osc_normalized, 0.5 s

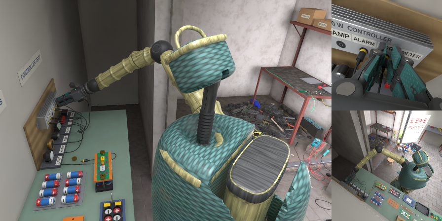R 1033 -56 205, 59 70 -41, 76 -65 -1, 13. Base. Camera -211 543 896, 52 -69 -50, -78 -62 4

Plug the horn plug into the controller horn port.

[0.040, 0.049, -0.001, 0.000, 0.000, 0.000, 1.00, -0.001, 0.000, -0.002]
